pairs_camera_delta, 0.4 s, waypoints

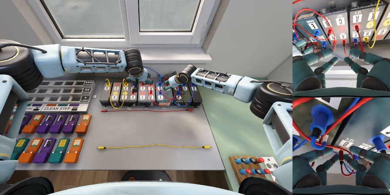R 154 -84 757, -22 13 97, -90 35 -25, 32, tips 19 -24 109, 19 24 109, -19 11 132, -19 -12 132. L -27 -95 621, 10 15 98, -98 -13 12, 32, tips 19 24 109, 19 -24 109, -19 -16 131, -19 16 131. Base. Head 0 53. Camera 637, 0 -60 -80

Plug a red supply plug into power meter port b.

R: position x=+1 y=+0 z=+4 rotation rx=-0.4 ry=+0.1 rz=+0.0 grip=-1 thumb thumb_x=+0 thumb_y=+0 thumb_z=+0 index index_x=+0 index_y=+0 index_z=+0 middle middle_x=-1 middle_y=-12 middle_z=-5 ring ring_x=-2 ring_y=+12 ring_z=-5 | L: position x=+0 y=+0 z=+1 grip=+1 index index_x=+0 index_y=+0 index_z=+0 middle middle_x=+0 middle_y=+0 middle_z=+0 ring ring_x=+0 ring_y=+0 ring_z=-1 | base forward=+0 left=+0 turn_left=+0.0
